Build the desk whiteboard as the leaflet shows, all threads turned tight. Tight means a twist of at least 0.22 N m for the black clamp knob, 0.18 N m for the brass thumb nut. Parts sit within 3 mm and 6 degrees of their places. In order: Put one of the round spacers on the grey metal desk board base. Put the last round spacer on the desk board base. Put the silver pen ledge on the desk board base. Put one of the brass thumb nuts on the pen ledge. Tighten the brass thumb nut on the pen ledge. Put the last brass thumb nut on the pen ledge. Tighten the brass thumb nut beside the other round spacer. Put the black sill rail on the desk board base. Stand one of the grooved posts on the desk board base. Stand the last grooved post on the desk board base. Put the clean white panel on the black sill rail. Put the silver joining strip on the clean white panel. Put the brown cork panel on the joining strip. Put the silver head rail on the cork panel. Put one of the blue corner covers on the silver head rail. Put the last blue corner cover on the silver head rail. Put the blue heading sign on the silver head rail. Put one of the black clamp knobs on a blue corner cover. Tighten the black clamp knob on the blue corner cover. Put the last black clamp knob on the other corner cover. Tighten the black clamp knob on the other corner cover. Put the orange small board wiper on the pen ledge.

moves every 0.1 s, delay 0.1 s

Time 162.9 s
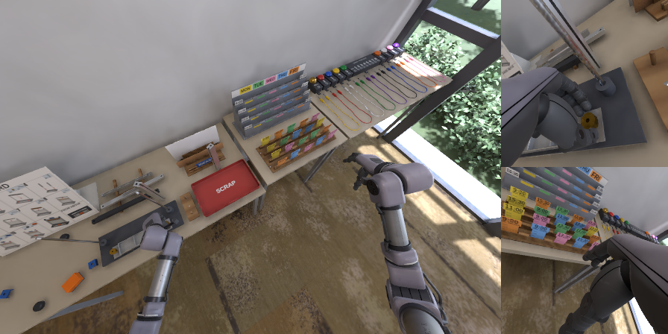C563 R601651318500600500500500600096t515488623i526605624m505606625r484606622l460602603e606638221 L398711279501600500581499441029t515475624i522431625m505431625r488458557l473461552e427651182 E500563

L500500501499445501500t500495500i500503500m500505500
L500500501499445500500m500505500r500500505
L500500500499446500500t500496500i500503500m500503500
L500500500499454500500t500501500i500503501m500501500
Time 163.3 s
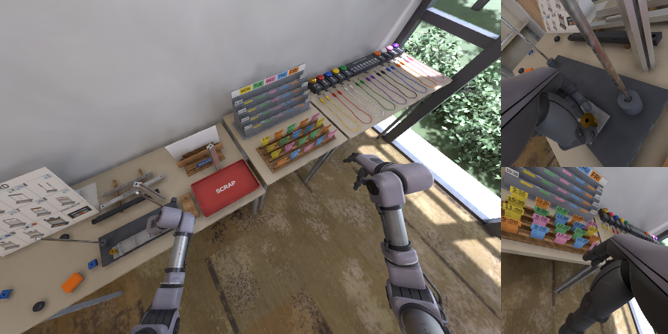C563 R601651318500600500500500600096t515488623i526605624m505606625r484606622l460602603e606638220 L398711279501600501598499519023t515472624i522433625m505435625r489460566l473463560e438655200 E500563

L500499501499476500500i500503501
L500500500499501500500t501494499i500501500m500504499r500500499l500500499
L501501499499528500500t501486496i500503498m500508497r500500497l500500498
L501501499499546500500t501488497m500506497l500500497
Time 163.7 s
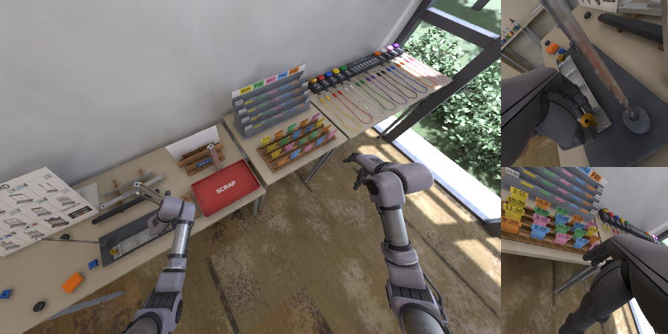C563 R601651318500600500500500600096t515488623i526605624m505606625r484606622l460602603e606638220 L398711279500600501592500539020t515471624i522436625m505436626r489460566l473463559e438655210 E500563

L500500499500552500500r500500497
L499500499500553500500t500489497i500504499m500507497r500500497l500500497
L499500499501555500500t500486496i500505499m500509497
L499500500501555500500t500483495i500506499r500500497l500500498
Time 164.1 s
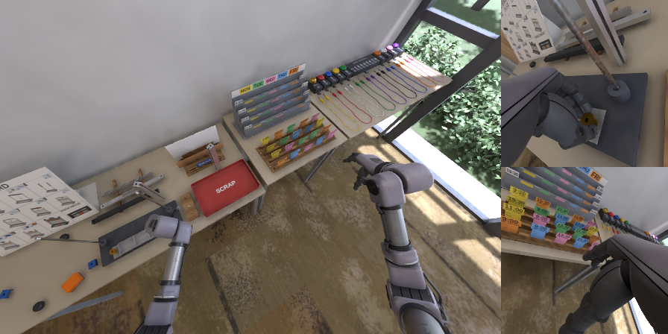C563 R601651318500600500500500600096t515488623i526605624m505606625r484606622l460602603e606638221 L399711279500600499593499463018t516469624i522436624m505436625r489460561l473463556e435654192 E500563

L499499500501555500500t500482494i500506498m500509496l500500498
L499499500501554500500t499483494r500499497l500499498
L499500500501555499500t499484495i500504499m500508497l500499498
L499499501500554499500
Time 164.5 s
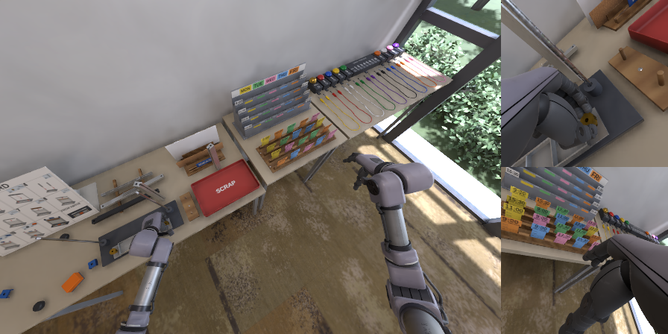C563 R601651318500600500500500600096t515488623i526605624m505606625r484606622l460602603e606638221 L399711279500600500535500406017t516469624i522437624m505437625r488459558l473462553e418647177 E500563

L498499501500551499500i500505499m500509497r500499498l500499498
L499499501501545499500t500489497i500504499m500506498r500499499l500499499
L499499502501526499500t500497499i500501499m500502499r500500501l500500501
L499499502500503499500t500501500i500499500m500499500r500501501
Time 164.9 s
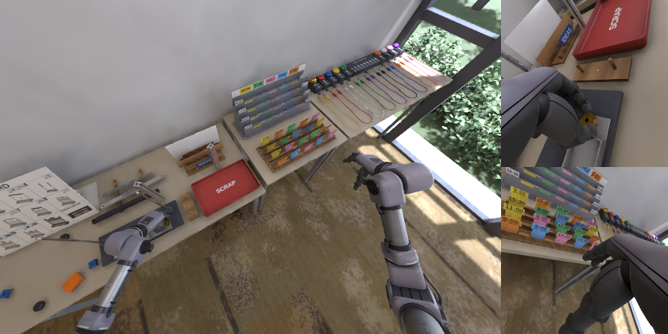C563 R601651318500600500500500600096t515488623i526605624m505606625r484606622l460602603e606638221 L399711278499600500467500406018t516469624i522436625m505437625r488458556l473461551e397637179 E500563

L500500502500478499500
L500500501500458500500t499500500i500499500m500499500
L501500500500448500500i500499500m500498500
L501500501500446500500t500502500i500496500m500496500
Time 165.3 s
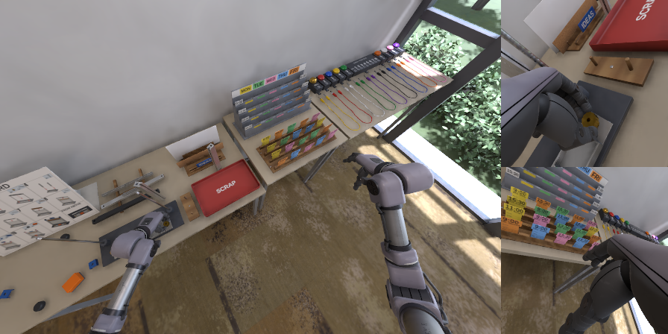C563 R601651318500600500500500600096t515488623i526605624m505606625r484606622l460602603e606638221 L398711279500600499506499400022t515472624i522435625m505435625r488459557l473462553e403640177 E500563

L500500502500446500500
L500500501500444501500t500503500i500498500
L501501501500445501500t500501500i500501500
L501501501500446501500t500498500i500500501m500502500r500501509l500501507
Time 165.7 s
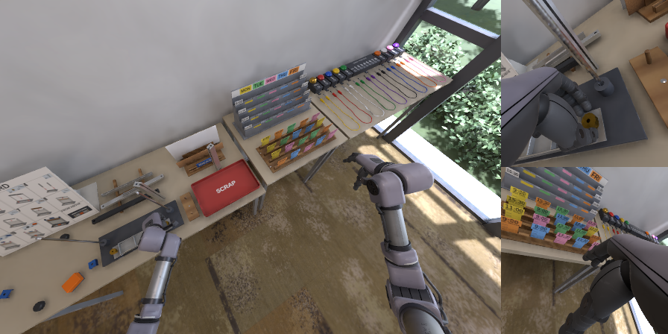C563 R601651318500600500500500600096t515488623i526605624m505606625r484606622l460602603e606638220 L399711279501600500577499437028t515474624i522431625m505432625r488459557l473462553e426651181 E500563

L500500501500445501500t500495500i500503501m500505500
L499500500499446500500i500504500
L500500500499446500500t500499500i500501500m500501500l500500501
L500499501499449500500t500494498i500502499m500501499r500500499l500500499
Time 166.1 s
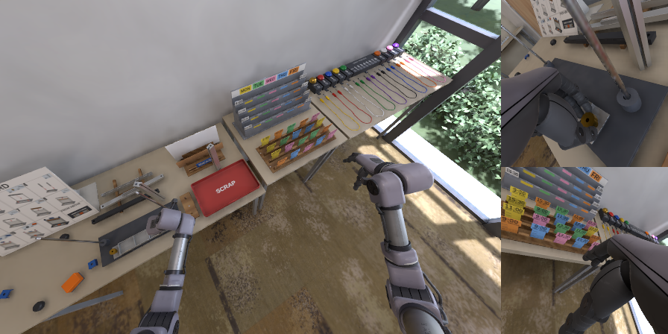C563 R601651318500600500500500600096t515488623i526605624m505606625r484606622l460602603e606638220 L398711279501600501599499513022t515472625i522435625m505436625r489460566l473463560e438655199 E500563

L500499501499468500500t501487496i500505498m500505497r500500497l500500497
L499499500499489500500t502482494i499509497m500509496
L500500498499498500500m500510496r500500497l500500497
L500500499t501490497i500504499m500507497r500500497
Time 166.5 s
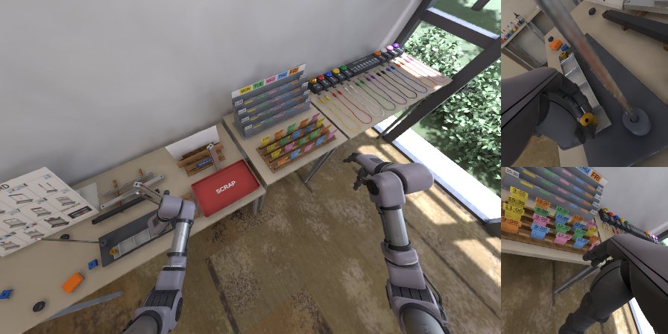C563 R601651318500600500500500600096t515488623i526605624m505606625r484606622l460602603e606638220 L398711279500600501587499549017t515468623i522436624m505436625r489460563l473463557e438655212 E500563

L500500499499503500500t501487497i500506499m500508497r500500497l500500498
L500501499499522500500t501489497i500505499m500507497r500500497l500500498
L500501498500543500500r500499497l500500498
L500501497500553500500t500491497i500502499m500506498l500499498
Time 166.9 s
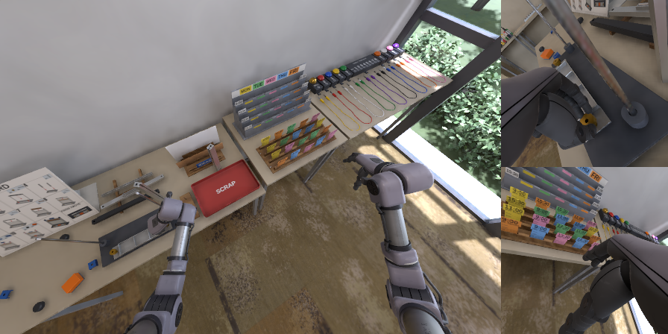C563 R601651318500600500500500600096t515488623i526605624m505606625r484606622l460602603e606638220 L399711279501600500596499528017t516468624i522437624m505436624r489460560l473463554e438655208 E500563

L500501498500554501500t500493498m500505499r500499498
L500502498500554500500t498497499i500499500m500502500r500499500l500499500
L499501498500555500500r500500502l500499501
L499501499501555500500l500500502
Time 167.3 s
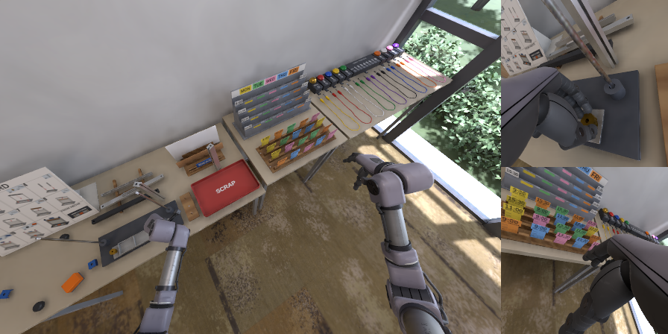C563 R601651318500600500500500600096t515488623i526605624m505606625r484606622l460602603e606638220 L399711279500600499587499450018t516470624i522436624m505436625r488458558l473462553e433654188 E500563

L499501499501555500500t498494499i500501500r500500502
L499501499501554499500t499493498
L499501499500554499500t499491498i500502500m500503499
L498500500500553499500t499490498r500500499l500500499
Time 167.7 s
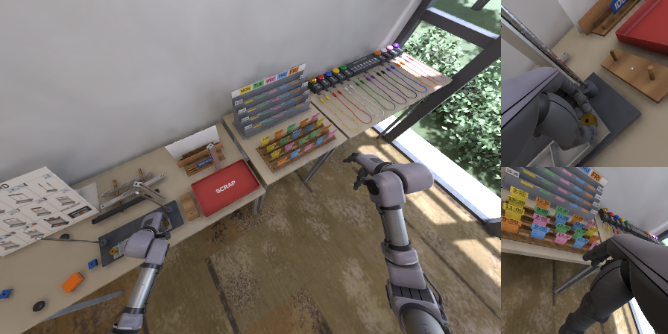C563 R601651318500600500500500600096t515488623i526605624m505606625r484606622l460602603e606638221 L399711279500600499522499402019t516470624i522436625m505436625r488459560l473462555e414646176 E500563

L499500500501549499500t499492498
L499500501501532499500t499497499i500501499m500502499r500500499
Lt500501500i500500499m500499500r500500501l500500501
L500501501500485499500t500501500i500499500
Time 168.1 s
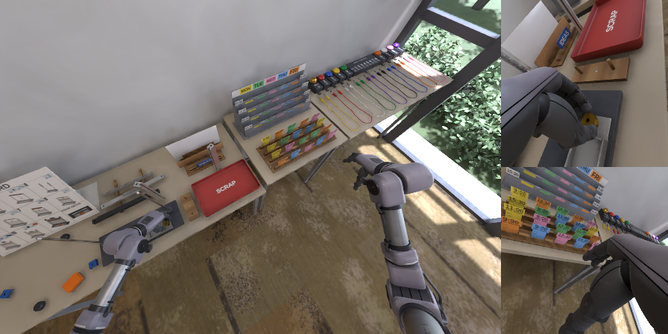C563 R601651318500600500500500600096t515488623i526605624m505606625r484606622l460602603e606638221 L399711279500600500465500406019t516470624i522436625m505437624r488459559l473462554e396636180 E500563

L500501501500463500500t500501500m500498500
L501501500500452500500i500499500m500498500
L502500501500447500500t500502500i500498500m500497500
L501500501500445500500i500497500
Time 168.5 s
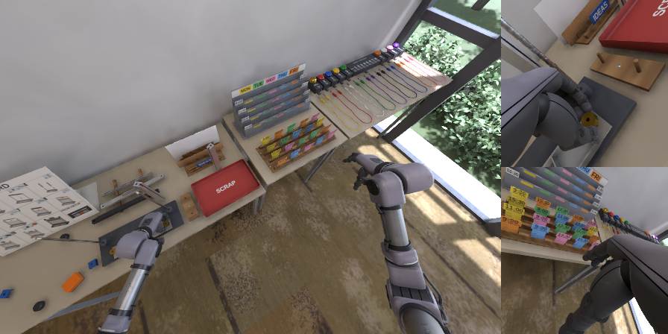C563 R601651318500600500500500600096t515488623i526605624m505606625r484606622l460602603e606638221 L398711278501600499520499402023t516472624i522434625m505434625r488459560l473462555e407642176 E500563

L500500501501445501500
L500500501500446501500t500502500m500498500r500501502l500500502
L500500501500446501500t499500501i500499501m500499501r500501506l500501505
L500500501500446501500t499496501i500503501m500503501r500501505l500501504
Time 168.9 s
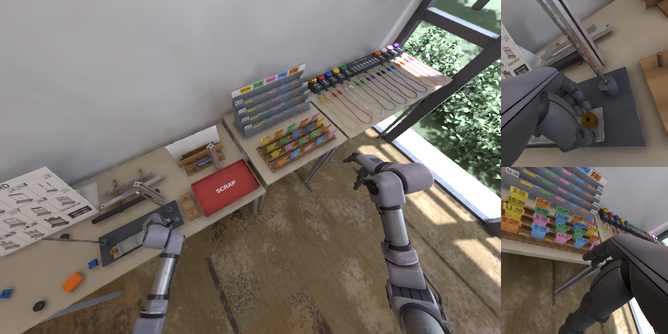C563 R601651318500600500500500600096t515488623i526605624m505606625r484606622l460602603e606638221 L398711279501600500586499448028t516474624i522431625m505432625r489459562l473462556e429652183 E500563

L500500501499445501500t499495500i500504500
L500499501499446500500t500498500m500502500
L500499501499446500500t501493498i500503499m500502499
L499499501499463501500t502488497i500505499m500504498r500500497l500500498
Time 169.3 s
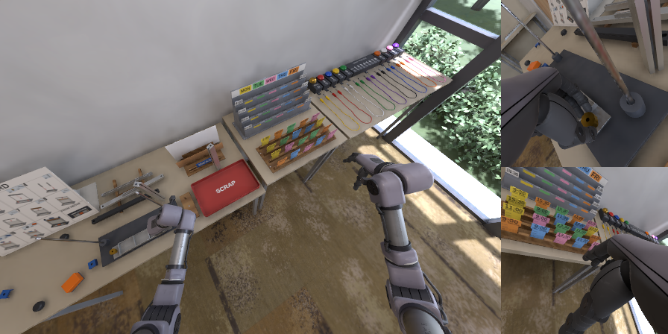C563 R601651318500600500500500600096t515488623i526605624m505606625r484606622l460602603e606638220 L399711279501600501596499527022t514472625i522434625m505435626r489460566l473463559e438655202 E500563

Lt502482494i499507498m500507497
L500500499499512500500t502482494i499508498m500508497r500500497l500500497
L499500499499537500500t502484495r500500497
L499500499500550500500t502483495i499509498m500508497l500500498
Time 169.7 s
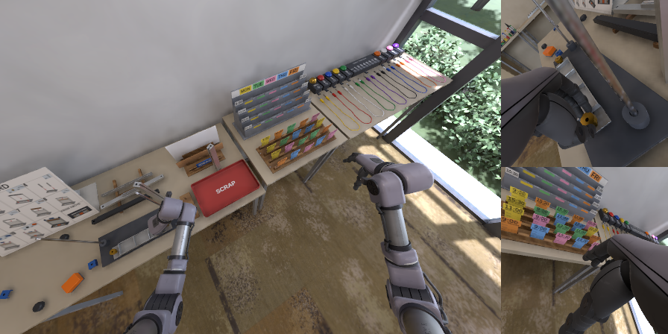C563 R601651318500600500500500600096t515488623i526605624m505606625r484606622l460602603e606638220 L399711279500600500597500524018t515469624i522436625m505436625r489460562l473463556e438655205 E500563

L499500499500554500500t502484495i499508498r500500497l500500498
L499500499500554500500r500499497l500500498
L499500499501554500500t501486496i500506498m500506498l500499498
L499500500501555500500t500487496m500505498r500499497l500499498
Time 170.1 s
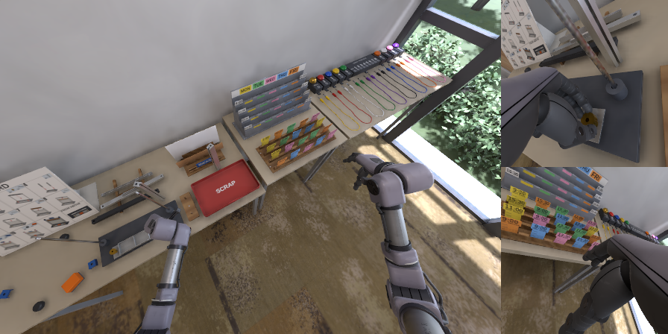C563 R601651318500600500500500600096t515488623i526605624m505606625r484606622l460602603e606638220 L399711279500600499590499456018t516469624i522436625m505436625r488459559l473462554e434654190 E500563

L499500500501555500500t499488496i500505498m500504498r500499498l500499498
L499500500501554500500t498488497l500499498
L499499501501554499500i500506498m500503499r500499499
L500499501501553499500t498484495i499508498m500505499r500499499l500499499
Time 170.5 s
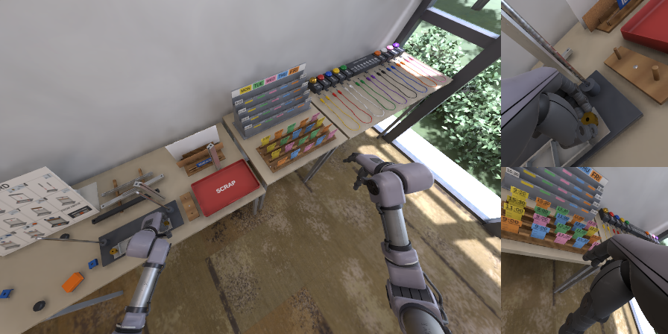C563 R601651318500600500500500600096t515488623i526605624m505606625r484606622l460602603e606638221 L399711278499600499528499404018t517469624i522435625m505437624r488458556l473461552e416646177 E500563

L500499501501551499500l500499499
L500499501501538499500t499492498i500504499m500503499
L501499501501519499500t501501500i500500499m500500499r500501501l500501500
L502500501500496499500i500500499m500499500l500501501
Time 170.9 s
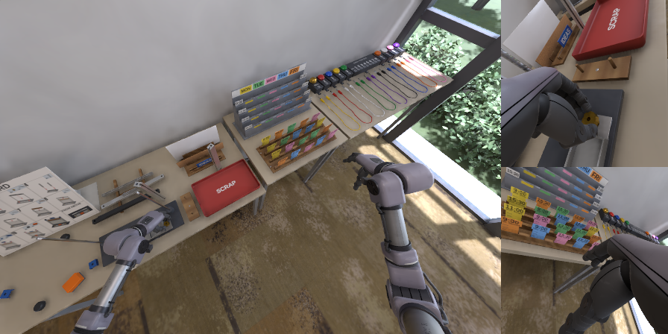C563 R600651318500600500500500600096t515488623i526605624m505606625r484606622l460602603e606638221 L398711278499600500466500406018t517469624i522435625m505438624r488457556l472460551e396636179 E500563

L502501501499477499500t500501500i500499500m500498500
L501501500500467499500
L501500500501463500500t500501500i500498501m500498500
L501500501500461500500t500503500i500496500m500496500
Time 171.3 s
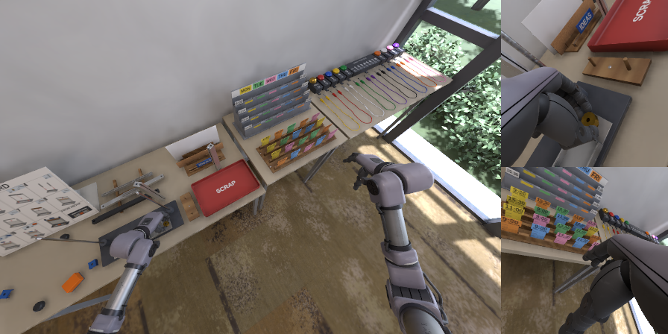C563 R601651318500600500500500600096t515488623i526605624m505606625r484606622l460602603e606638220 L398711278500600500501500400022t517472625i522434625m505436624r488458557l473461552e402640177 E500563

L501500502500461500500t500504500i500497500m500496500
L500500501500470501500i500499500r500500501l500500501
L500500500500485501500t499502500r500501505l500501504
Li500500501m500499501r500501505l500501505
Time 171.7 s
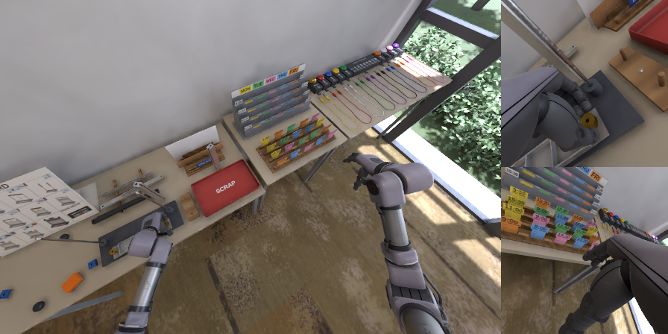C563 R601651318500600500500500600096t515488623i526605624m505606625r484606622l460602603e606638220 L399711279500600500547500412029t517475625i522431625m505432624r488458557l473461552e418647177 E500563

Li500499500m500499501r500501506l500501505
Lr500501505l500501504
Lt499500500
hold
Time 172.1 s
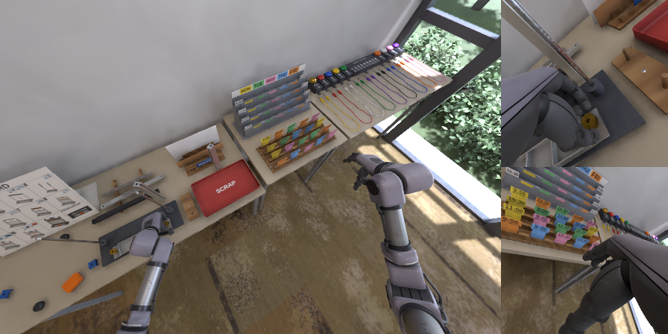C563 R601651318500600500500500600096t515488623i526605624m505606625r484606622l460602603e606638220 L399711279500600500548500412031t516476625i523430625m505431625r489460565l473463558e419648177 E500563

L500500499r500500501
hold
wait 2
Lt500496500i500503500m500503500
Lt500492500i499506500m500507500
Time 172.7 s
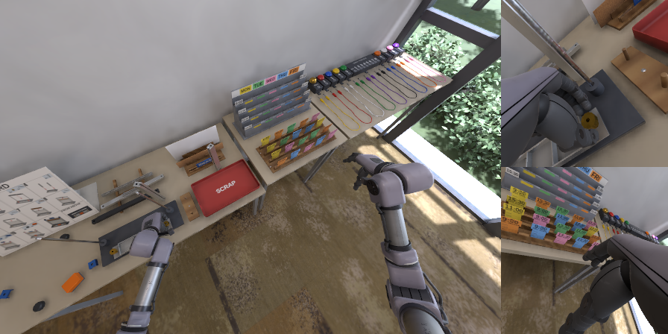C563 R601651318500600500500500600096t515488623i526605624m505606625r484606622l460602603e606638220 L399711279500600500548500412031t515476625i523430625m505431625r489460566l473463559e419648177 E500563

Lt500489500i499509500m500510500
Lt500495500i500505500m500505500
Lt500498499i500501500m500501500
Lt502481493i499507497m500507496r500500498l500499499
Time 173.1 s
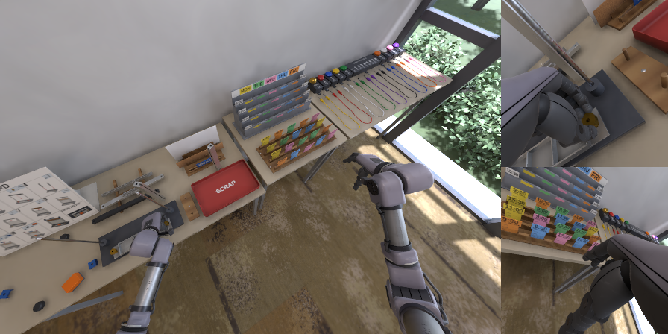C563 R601651318500600500500500600096t515488623i526605624m505606625r484606622l460602603e606638220 L399711279500600500548500412020t515471625i522436626m505437626r489460566l473463559e419648177 E500563

Lt504466485i499515494m500515492r500500497l500500498
Lt506458479i498521492m500520490l500500497
L500500501500506500500t506459478i498521492m500520490r500500497
L500503500500517500500t506465481r500500497l500500498
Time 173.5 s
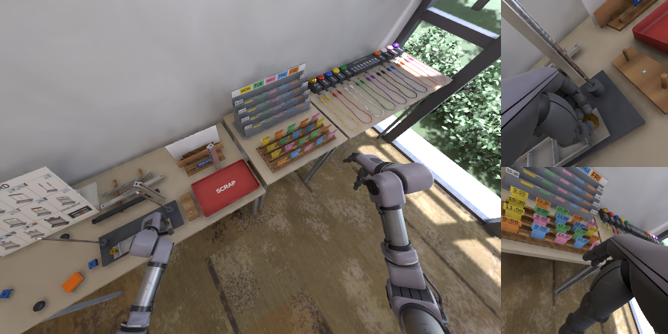C563 R601651318500600500500500600096t515488623i526605624m505606625r484606622l460602603e606638221 L399710279500600500547500412009t514463623i522440624m505439625r489460563l473463557e419647177 E500563

L500503500500526500500t506464480l500500498
L501503500500530500500t504467482i499515494m500517491r500500497l500500498
L501503499500532500500t503470485i499514495m500515492l500499498
L501503499500532500500t502473487i499512496m500513493r500499497l500499498
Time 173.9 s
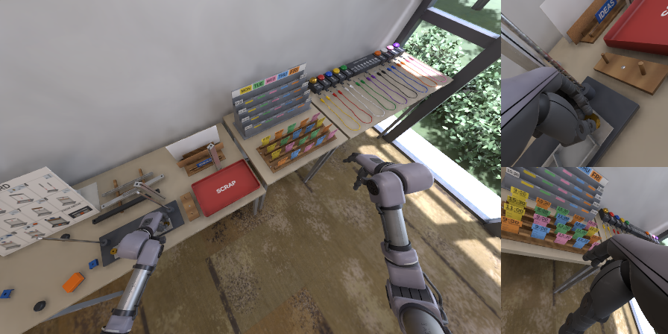C563 R600652318500600500500500600096t515488623i526605624m505606625r484606622l460602603e606638220 L398710279500600500510500401008t518463623i522440624m505440625r489460559l473463554e409643176 E500563

L502504499500531500500t500475489i499511496m500512494l500499498
L502504499500528499500t499478490i499510497m500510495r500499498l500499498
L503504499500520499500t498480491i499509497m500508495r500499499
Lt497481492i499508497m500507496r500499499l500499499
